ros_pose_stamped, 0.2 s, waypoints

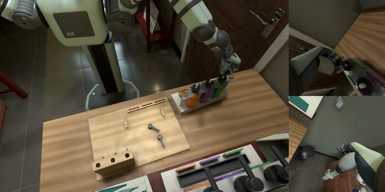R 475 -330 1239, 1 1 -100, 96 -29 0, 81, tips 13 -10 103, 18 89 104, 3 90 105, -11 90 102. L 370 646 980, 0 0 -100, 14 -99 0, 14, tips 13 -26 104, 20 -53 105, 5 -52 105, -8 -36 47. Base. Camera 813 277 1536, -54 1 -84, 7 100 -3
right_pose: {position: {x: 0.4753, y: -0.3296, z: 1.2386}, orientation: {x: -0.803, y: -0.597, z: -0.004, w: 0.001}}
right_gripper: {position: 0.0806}
right_thumb: {thumb_x: 0.0126, thumb_y: -0.0104, thumb_z: 0.1033}
right_index: {index_x: 0.0177, index_y: 0.0890, index_z: 0.1043}
right_middle: {middle_x: 0.0033, middle_y: 0.0896, middle_z: 0.1053}
right_ring: {ring_x: -0.0105, ring_y: 0.0899, ring_z: 0.1022}
left_pose: {position: {x: 0.3702, y: 0.6456, z: 0.9799}, orientation: {x: 0.997, y: 0.072, z: 0.000, w: 0.002}}
left_gripper: {position: 0.0140}
left_thumb: {thumb_x: 0.0128, thumb_y: -0.0257, thumb_z: 0.1039}
left_index: {index_x: 0.0201, index_y: -0.0528, index_z: 0.1053}
left_middle: {middle_x: 0.0049, middle_y: -0.0519, middle_z: 0.1047}
left_ring: {ring_x: -0.0085, ring_y: -0.0359, ring_z: 0.0470}
base: {forward: 0.0000, left: 0.0000, turn_left: 0.000}

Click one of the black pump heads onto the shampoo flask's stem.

right_pose: {position: {x: 0.4754, y: -0.3297, z: 1.2386}, orientation: {x: -0.803, y: -0.597, z: -0.004, w: 0.000}}
left_pose: {position: {x: 0.3702, y: 0.6454, z: 0.9724}, orientation: {x: 0.997, y: 0.072, z: 0.000, w: 0.003}}
left_gripper: {position: 0.0000}
left_thumb: {thumb_x: 0.0157, thumb_y: -0.0472, thumb_z: 0.0959}
left_index: {index_x: 0.0182, index_y: -0.0400, index_z: 0.1012}
left_middle: {middle_x: 0.0047, middle_y: -0.0421, middle_z: 0.1009}
left_ring: {ring_x: -0.0084, ring_y: -0.0359, ring_z: 0.0469}
